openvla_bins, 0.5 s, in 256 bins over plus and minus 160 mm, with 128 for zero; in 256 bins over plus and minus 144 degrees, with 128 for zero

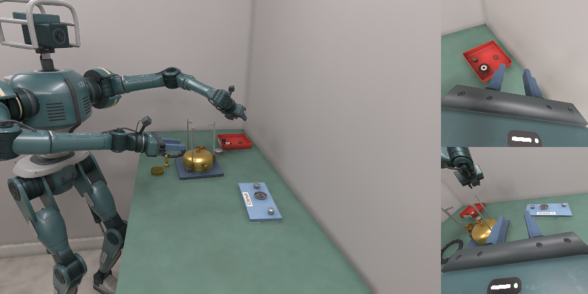R -148 -7 1013, 88 6 47, 42 36 -83, 40. L 95 -141 1352, 45 29 85, 82 25 -52, 38. Base. Camera 590, 4 -92 -38

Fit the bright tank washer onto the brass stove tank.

128 128 128 128 128 128 92 128 127 123 128 128 128 88 128 128 128
